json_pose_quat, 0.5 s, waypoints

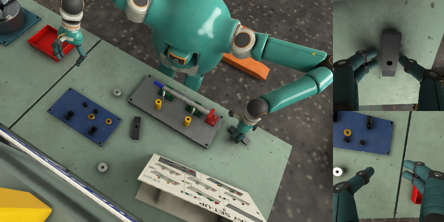R 399 -397 1038, 33 -17 -93, 1 -98 18, 55, tips 0 -37 145, 12 36 147, -12 35 147. L 357 380 868, 5 12 -99, -94 33 0, 41, tips 0 29 145, 12 -30 146, -12 -28 146. Camera 803 106 1766, -43 -7 -90, -36 93 9
{"right": {"position": [0.399, -0.397, 1.038], "rotation": [0.087, 0.982, 0.018, 0.167], "gripper": 0.055, "thumb": [0.000, -0.037, 0.145], "index": [0.012, 0.036, 0.147], "middle": [-0.012, 0.035, 0.147]}, "left": {"position": [0.357, 0.380, 0.868], "rotation": [0.054, -0.576, 0.815, 0.036], "gripper": 0.041, "thumb": [0.000, 0.029, 0.145], "index": [0.012, -0.030, 0.146], "middle": [-0.012, -0.028, 0.146]}}

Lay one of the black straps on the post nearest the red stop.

{"right": {"gripper": 0.056, "middle": [-0.012, 0.036, 0.146]}, "left": {"position": [0.355, 0.381, 0.865], "rotation": [0.054, -0.576, 0.815, 0.040], "gripper": 0.032, "thumb": [0.000, 0.027, 0.145], "index": [0.012, -0.028, 0.146], "middle": [-0.012, -0.019, 0.146]}}
